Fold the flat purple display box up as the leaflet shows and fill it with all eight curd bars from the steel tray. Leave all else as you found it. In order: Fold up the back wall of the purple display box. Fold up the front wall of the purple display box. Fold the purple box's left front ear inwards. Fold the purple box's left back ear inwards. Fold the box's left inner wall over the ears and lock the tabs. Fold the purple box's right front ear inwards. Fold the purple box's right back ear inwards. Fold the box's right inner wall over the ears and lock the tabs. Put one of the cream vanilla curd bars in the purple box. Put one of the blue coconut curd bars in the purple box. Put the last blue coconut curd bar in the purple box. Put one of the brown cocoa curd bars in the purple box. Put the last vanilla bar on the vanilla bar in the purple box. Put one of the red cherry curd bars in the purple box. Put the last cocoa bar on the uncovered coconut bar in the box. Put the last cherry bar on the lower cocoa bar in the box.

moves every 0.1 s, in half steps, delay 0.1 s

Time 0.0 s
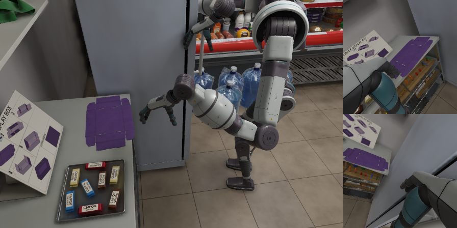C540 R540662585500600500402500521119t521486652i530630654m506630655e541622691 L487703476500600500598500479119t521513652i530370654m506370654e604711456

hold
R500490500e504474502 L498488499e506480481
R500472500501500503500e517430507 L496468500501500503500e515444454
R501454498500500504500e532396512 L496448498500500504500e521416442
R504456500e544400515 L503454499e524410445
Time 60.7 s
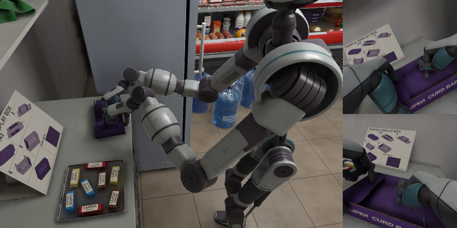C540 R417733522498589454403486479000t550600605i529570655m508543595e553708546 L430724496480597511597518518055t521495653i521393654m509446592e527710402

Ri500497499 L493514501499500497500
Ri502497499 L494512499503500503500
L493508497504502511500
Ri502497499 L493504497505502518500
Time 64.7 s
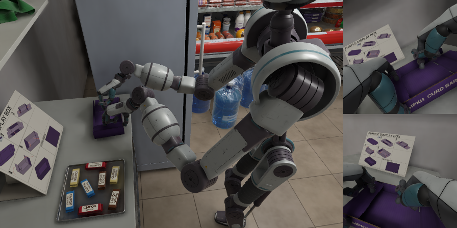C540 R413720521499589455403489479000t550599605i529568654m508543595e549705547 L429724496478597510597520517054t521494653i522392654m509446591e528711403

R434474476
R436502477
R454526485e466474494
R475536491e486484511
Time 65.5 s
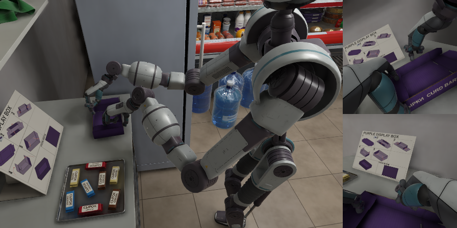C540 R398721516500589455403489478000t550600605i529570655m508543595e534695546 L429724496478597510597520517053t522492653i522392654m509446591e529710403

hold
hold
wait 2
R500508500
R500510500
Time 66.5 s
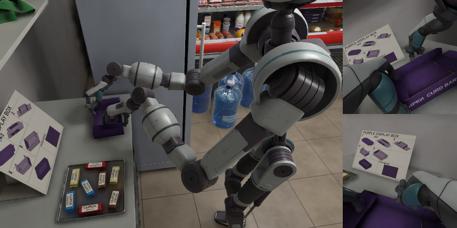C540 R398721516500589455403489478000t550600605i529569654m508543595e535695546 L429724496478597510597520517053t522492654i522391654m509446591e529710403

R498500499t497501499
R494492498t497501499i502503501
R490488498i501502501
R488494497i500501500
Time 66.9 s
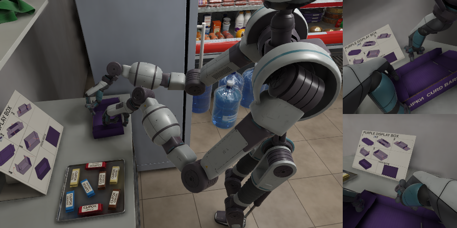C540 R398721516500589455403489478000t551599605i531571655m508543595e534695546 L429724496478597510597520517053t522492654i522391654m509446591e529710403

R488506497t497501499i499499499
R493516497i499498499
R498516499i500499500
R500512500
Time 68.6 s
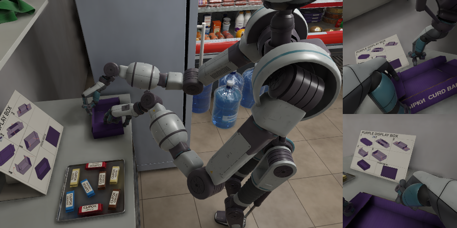C540 R395722515500589455403489478000t550600605i529569654m508543595e531693544 L430723495459590513590538521053t522493653i522394654m509446591e535714397

Ri503502501
R500512500i503501501
Ri503498500
Ri502497499 L500500500
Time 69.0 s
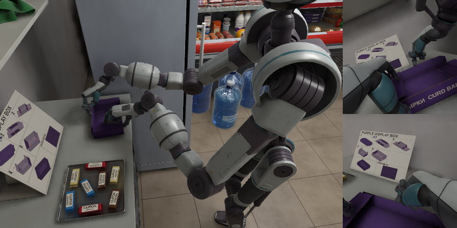C540 R395721516500589455403489478000t551600605i530571655m508543595e531693544 L430723495459590513590538521053t522493653i522394654m509446591e535714398

Ri501495498
Ri500496498
Rt497501499i499497498
Ri499499499
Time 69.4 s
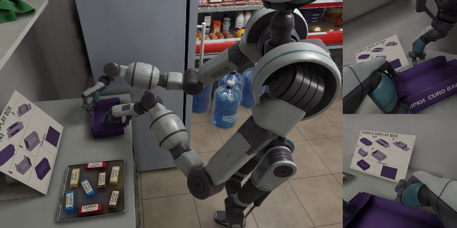C540 R394722516500589455403489479000t551599605i531568654m508543595e531693544 L430723495459590513590538521052t522493653i522394654m509446591e535714397

Ri499502501
hold
hold
Ri501501501 L498502499501500494500
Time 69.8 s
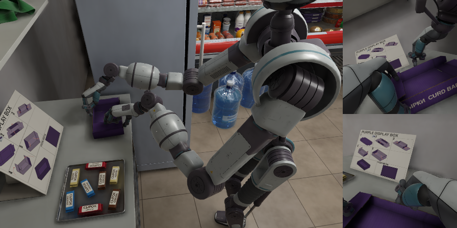C540 R394722515500589455403489478000t550600605i529569654m508543595e531693544 L430723495459590513590538521052t522493653i522394654m509446591e535714397

Ri503500501 L496504500498502484500
L493506501496504479500e476484511
Ri502498500 L493508501495504476500
Ri502496499 L493510501496502474500
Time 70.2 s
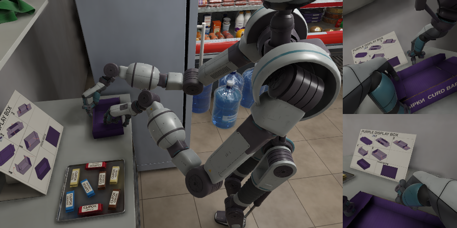C540 R395723515500589455403489478000t551599605i530571656m508543595e531693544 L430723496467594513593530519052t522493653i522394654m509446591e532712399

Ri501495498 L495512502496500474500
Ri500497498 L495510502497498481500i500499501
Ri499497498 Lt500499500i500501501
L500506500i500501500
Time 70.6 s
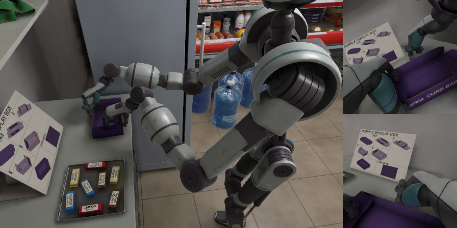C540 R395723515500589455403489478000t551599605i531569655m508543595e531693544 L429725496482598510597516518052t522492654i522394654m509446591e528710403

Ri499498499 Lt500498500i500502500
Ri499500500 Lt500494500i500506500m500500499
R499498502i500501501 Lt500496500i500505500m500500497
R499488502i502501501 Lt500497500i500503500m500500496
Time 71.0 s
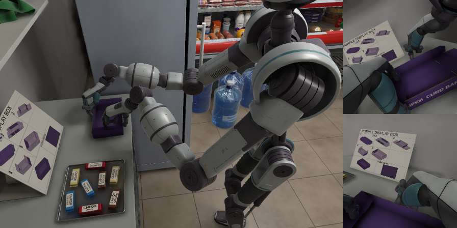C540 R395723515500589455403489478000t550600605i529568653m508543595e531693544 L429725496483598510597515518051t521491653i522394655m509446591e528710404

R500476500i502502502 Lt500499500
R508466501i501501501 Lm500500499
R521466507i501500500 Li499500500m500500501
R545476517499504497500 Lm500500502
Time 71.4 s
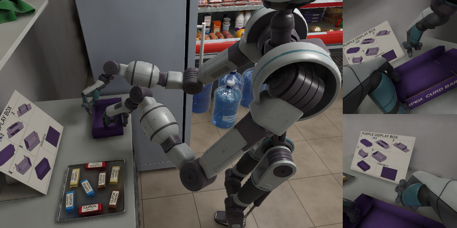C540 R395718516500590455403489478000t550599605i529572656m508543595e531693545 L429725496483598510597515518049t521491653i522396655m509446587e528710404

R565490526 Lm500500502
R577516529498504499500 Lm500500502
R575538524500504500500
R561560516 Lt500501500i500498500
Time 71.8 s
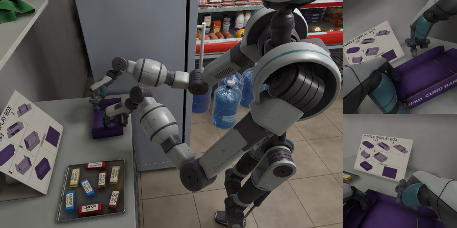C540 R407715520499589455402489481000t550600605i529570655m508543595e542699550 L429725496483598510597515518050t521490653i521395655m509446590e528710404

R542566509 Lm500500501
R522562505
R511552500 Lt500502500i500498500m500500503
R503540499
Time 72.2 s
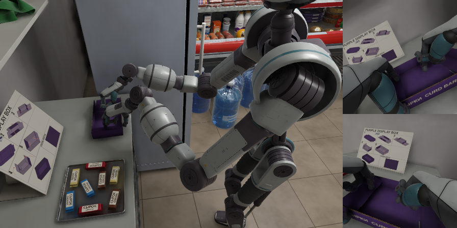C540 R416728523499590456402490482000t550600605i529570655m508543595e553706552 L429725496483598510597515518051t521491653i521393655m509446591e528710404

R500524500 Li500498500
R500508500
R500500500i501499500 L500500500
Ri501499499
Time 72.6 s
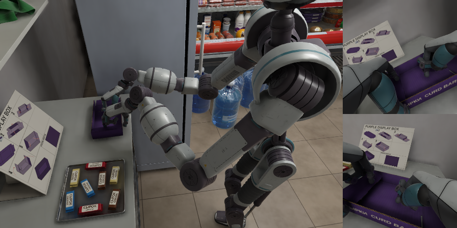C540 R417733523499589455402490482000t550600605i529570655m508543595e554706551 L429725496483598510597515518053t521492653i521392655m509446593e528710404

R500506500i501498499
R500512500i501499500
R501512498i501501501 Li500500499
Ri501502501
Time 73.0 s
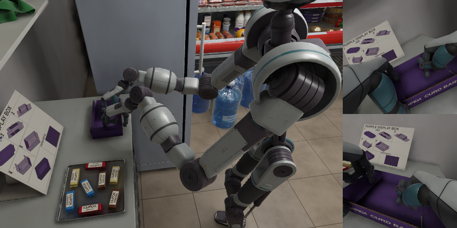C540 R417733523498589455402489482000t551600605i530568654m508543595e554706551 L429725496483598510597515518053t521492653i521391655m509446593e527710404

Ri501504502
Ri501505502
hold
R499516497i501506502 L494502498497502497500i500502501
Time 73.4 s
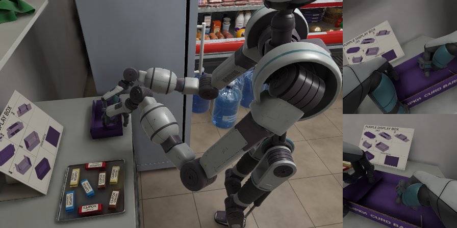C540 R417733523498589455402489482000t551599606i530569655m508543595e554707551 L429725496483598510597515518054t521492653i521390654m509446593e528710404

R498526499501498498500i501507502 L488502493491506490500
R498532499501496498500i502507501 L482502490488506482500
R498532499501496498500 L485500495494502478500i499501500
R499532497502496496500 L489500500500498474500
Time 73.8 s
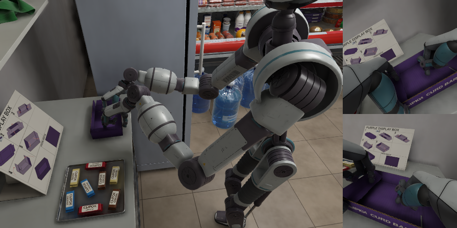C540 R417733523498589455403488481000t551599605i530569654m508543595e554706551 L428725494489599505598510514053t521493653i522393655m509446593e524707405

Ri501508502 L491494500505496474500e472482518
Ri500508503 L491492500504496476500e462472507
R501530498504496495500i499505502 L491492500503496477500e454466495
Ri498502502 L488492502503496477500e453462493
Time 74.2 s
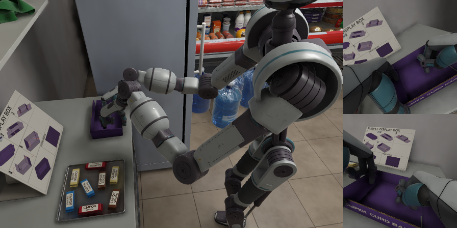C540 R416733523498589454403487480000t551600605i530569653m508543595e553706551 L428725494507600506598492516053t521493653i521392655m509446593e519703408

Ri498501501 L487492499505494478500e454462491
R500532500502496496500i499500501 L481490498504494480500e455460489
Ri500502501 L469494497502496486500e453456488
R500532500502496494500i502503502 L456496496e454454486
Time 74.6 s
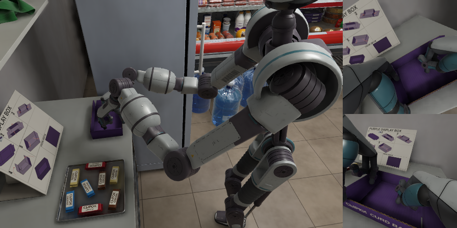C540 R416733522499589454404487477000t550600605i529568654m508543595e552705551 L427723494521597509596478519053t521493653i521393655m509446593e510696406

R500532500504496495500i503505502 L450500494498500506500i499498500e462462481
R500532500504494495500i503507503 L457508494492502518500e480478480
R503532499504494495500i503509503 L476514500488508528500
R501532498502496494500i502511503 L492518503486514527500i500498500
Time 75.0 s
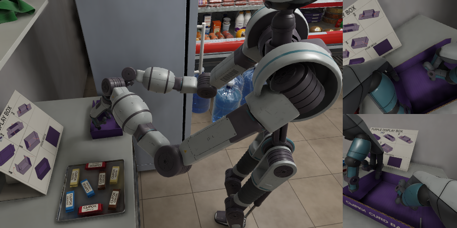C540 R416733523500589454404487474000t551599606i530567654m508543595e551705552 L419723493518598507596481520053t521493653i521393655m509446593e502688403

Ri501513503 L498520506488518519500i500498500
Ri499513503 L496518505490518513500
R500530496504498495500i498513503 L494518504490518509500
Ri497513503 L497520503489518506500t500499500
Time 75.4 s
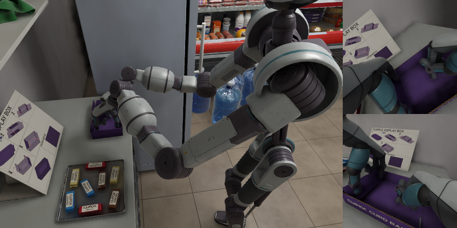C540 R416733523501589454405487473000t551600605i530569654m508543595e551704552 L418726493504600497600497509054t521493653i521391655m509446593e503689400

R498532499 L498524506489518504500i500501500
Ri499512503 L497524507490520502500
R498532504i501512503 L496524509488520502500
R498532506i503511503 L496520505489518500500t498499500
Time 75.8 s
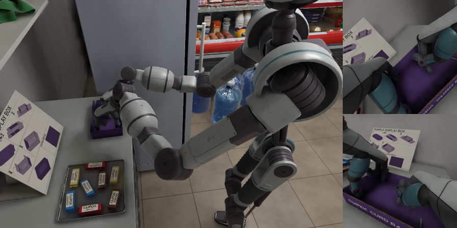C540 R416733522502589454405488472000t550600605i528569654m508543595e550704552 L419730493499599489600500496053t522492653i521392655m509446593e503688399

R496532509i504510503 L498514495494510499500
R497532512i504509503 L499508482e511512485
R497532512 L499504478t494501499
Rt497500500i500505502 L497500477t491502499
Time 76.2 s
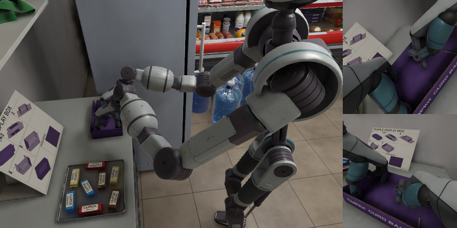C540 R416733524502589454405488472000t551600605i532572655m508543595e550703552 L419731493498599484599500489051t528490654i521392655m509446593e503688398

R498530504t497500500i497501501 L496498479t487504499
Rt497500500i497497499 L496496483t485506499
Ri498497499 Lt483507499
Lt484508499
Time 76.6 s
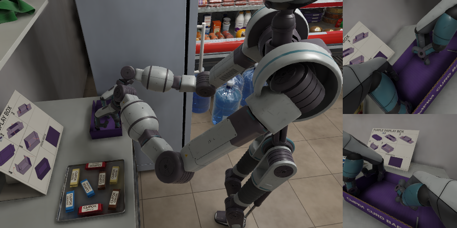C540 R416733524502589454405487472000t551599605i531574656m508543595e550703553 L420730490498599485599500489048t528488653i521392655m509446593e504689395

Ri499497499 Lt485507499
Lt485508498
hold
Lt486509498
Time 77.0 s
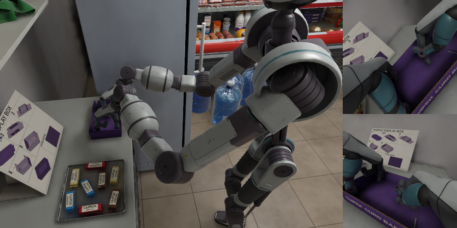C540 R415733524502589454405487472000t551600605i530572656m508543595e550703553 L419730490498599485599501489050t523489653i521392655m509446593e504689395

hold
Lt489509498
R505534504 L494504499498504499500
R505540504 L488504508498508499500
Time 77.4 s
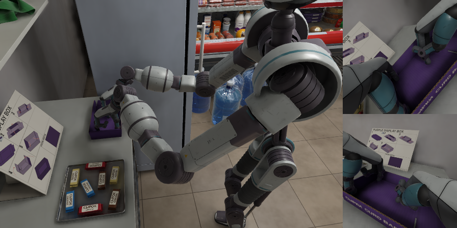C540 R415733524502589454405487472000t551600605i530572655m508543595e550703552 L419730490498599485599501489052t520491653i521392655m509446593e504689395

R505542504 L485508515499510497500t490508498
R505544504 L488512512
L494514504t495503499
L497512492500502500500t497500500
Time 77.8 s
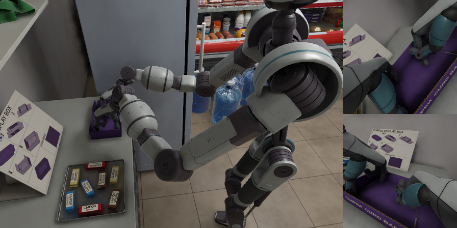C540 R415733524501589454405486472000t551600605i530572655m508543595e550703552 L418731492497599484599500485059t515498652i521392655m509446593e503688397

L496508483t499499500
L496502479t499499500
L497498477t497499500
L496496479t495499500
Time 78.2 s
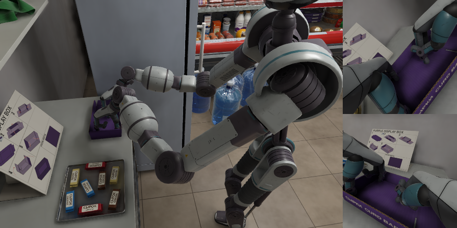C540 R415733524501588453405486472000t551600605i530572656m508543595e550703552 L418731490497599485599500485055t523494653i521392655m509446593e504689395

L495496482
L493498486t489501499
Rt497500499 Lt486502499
Lt484502499
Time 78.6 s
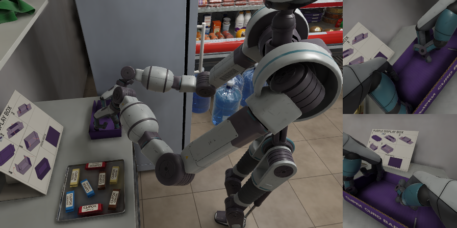C540 R415733524501588453405486472000t551600605i531572656m508543595e550703552 L419730488497599484599501486052t528491654i521392655m509446593e504689393

Lt483503498
R504540502t497501499 L492494494501502498500t482503498
R505536498 L489482504508492497500t481504498
R506534496 L488464508512484497500t481504497
L490442498514478497500t485504497e491490505
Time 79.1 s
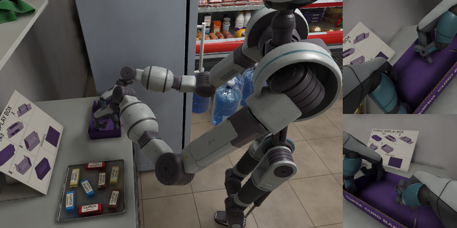C540 R415733524501588453405486472000t551600605i530572655m508543595e550704552 L418729489497599486599501489052t522491654i521392655m509446593e504689394

L496436483514474497500t490503498
L503452462515472500500t494503499
R505534498 L508482457513478499500t503500501
L504506471507488499500t511498502
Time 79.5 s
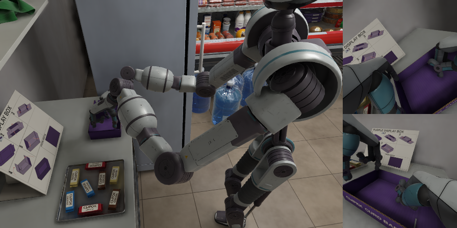C540 R415733524501589454405487472000t550600605i530572655m508543595e550703552 L418717486499600497600501508055t509495651i521392655m509446593e504689394

L498518490t511497502
L496528500t508498501
L496524500
L497516501
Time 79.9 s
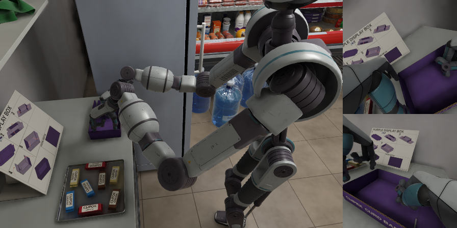C540 R415733524501589454405487472000t550600605i530572655m508543595e550703552 L419719483500600500599500513053t520493653i521392655m509446593e506692391

Li501500500
hold
hold
R504512500 L493498506496500498500
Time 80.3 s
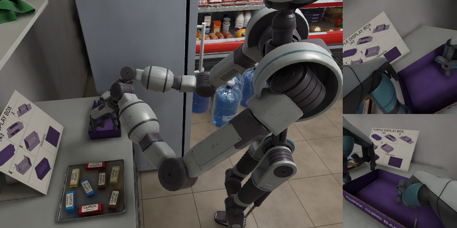C540 R415733524501589454405487472000t550600605i529572655m508543595e550703552 L419720483500600500599500513053t521493653i521392655m509446593e507692391

R505490498 L492486514494500499500
R502464494504504495500i499496499 L490494528487502499500
R501438492503510499500 L492510538482502496500
R507432483504520500500 L500536530482500496500e486482546
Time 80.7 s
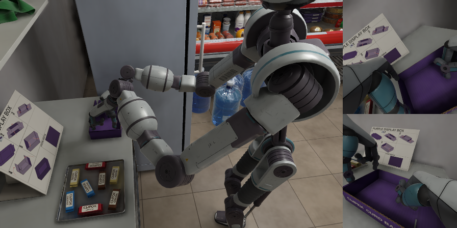C540 R416730524503590456404489473000t550600605i529571655m508543595e550704553 L417718485500600496599500512053t521492653i522392655m509446593e504690395

R513446480506528501500t497500499 L503554512486500498500e497496527
R507468483504520500500 L503554493489500500500e507506505
L502544481e510510491
R499506497 L497528466498502499500e509508469
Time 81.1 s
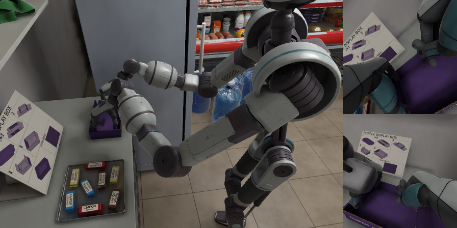C540 R417717521495591459401489488000t549599605i528570655m508543595e553705553 L417726488502599485599500512053t521492653i522392655m509446593e502688401

R502510501498500499500 L495516452501506498500
L494508434501508498500
R502502496 L493504421500510500500
R504502486503502497500 L491504415500510500500
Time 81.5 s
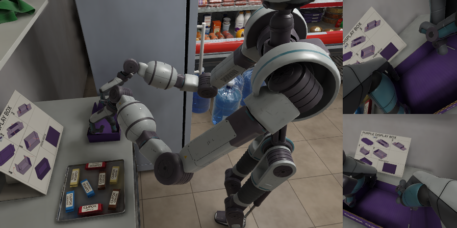C540 R417717521495591458401489488000t549599605i528570655m508543595e553705553 L416729479501599484600500509053t521492653i522392655m509446593e504689392

R505500478506506496500 L490504417501510498500e515494421
R505498474507506494500 L493506427501508498500e512492431
R506496472505506493500 L494506443503508499500e512492442
R506496472504506495500t498501498 L497508472512512498500
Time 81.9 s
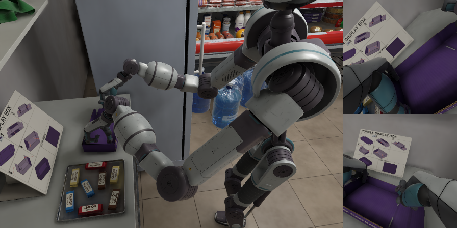C540 R417716517496592461401491491000t549599605i528570655m508543595e553706551 L414729462500599484600500502053t522492653i522392655m509446593e507688377

R505494474504506495500 L497506497521516496500
R505496474504506495500 L500506511526520496500
R505496474507506494500 L501508513528520497500
R506496472507506494500 L499508513529520498500
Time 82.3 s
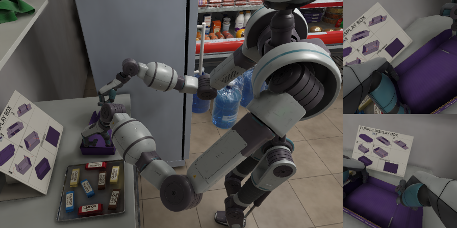C540 R418714512497593464400495495000t549599605i528570655m508543595e552706548 L413730460501600496600499491053t522492653i522392655m509446593e510689369

R503492473504506495500 L499510513530520496500
R506494472504504495500 L498518510526516496500
R504494476506504496500 L499524508520512498500
R503496484503504497500 L499528506512508498500
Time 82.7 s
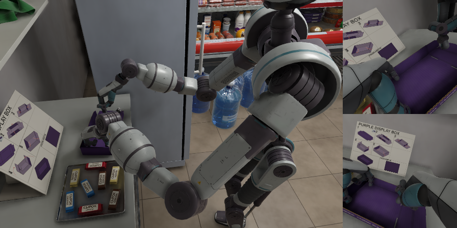C540 R419713506499595468400499499000t549599605i528570655m508543595e550706546 L413731463504599515597499477053t522492653i522392655m509446593e513690364

L503526503
L501522503
hold
L502522501t500499500
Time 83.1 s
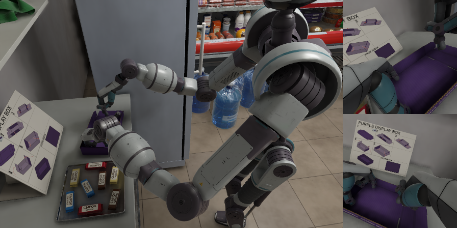C540 R420712504499595469400500501000t549599605i528570655m508543595e549706544 L413733464506598519596499474054t521493653i522392655m509446593e514690363

hold
Lt500498500i499500500
hold
R496498500
R493496501 L502522501
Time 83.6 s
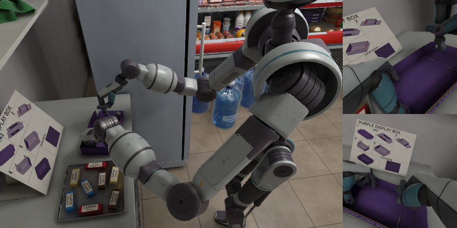C540 R420712504500595469400500501000t549599605i528570655m508543595e549706544 L413733464506598519596500474054t521493653i521392655m509446593e514690363

Lt501498501
hold
Lt501497501
hold
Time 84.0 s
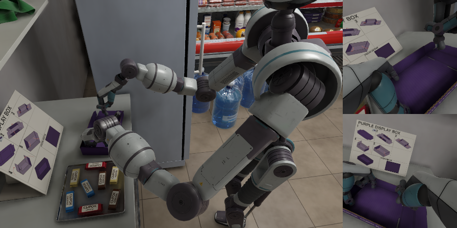C540 R420712504500595469400500501000t549599605i528570655m508543595e549706544 L413733464506598519596499473054t521493653i521392655m509446593e514690363

Rt498501499i500500499 Li500501500
Rt499496509i499509501m500501500
Rt497469537i497529503m500504499
Rt491426552i496541501m501506501
Rt481407540i495544497m501507501 Lt502497500
Rt478423512i496531495m500506500 Li501501500
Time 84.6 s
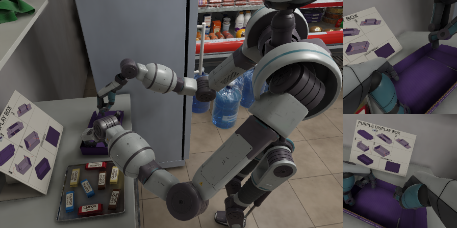C540 R420712504500595469400500501000t547572641i525595657m508547595e549706544 L413733464506598519596499473054t521493653i521392655m509446593e514690363

Rt482455497i498517497m500505499
Rt489474494m500503498
Ri500503500
Ri500504500
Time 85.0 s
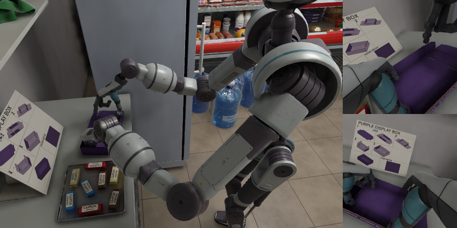C540 R420712504500595469400500501076t524493654i521626653m508554594e549706544 L413733464506598519596499474054t522493653i522391654m509446593e514690363

R505504513503500499500t499506501i500490501
R521510537512500498500t499511502i500484502 Lt501496500
R535520561516500498500t499514501i500484501 Li499501500
R541526570518500499500t499513500i500494500
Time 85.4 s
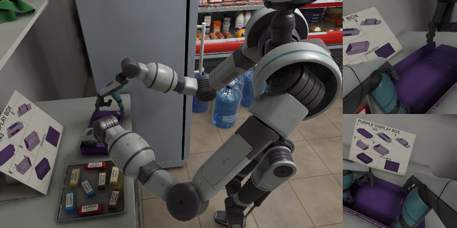C540 R422712507500596472400500501073t522493653i521618654m509554593e550706547 L413733464506598519596499474054t522493653i522392654m509446593e514690363

R536538562518500499500t500510500i500495500
R524552541513500499500t500505501i500492501m500500499 Lt501496501
R506562522510500498500t500502500i500498500 Li500502501
R484552511t500504500i500497500 Lt502496501
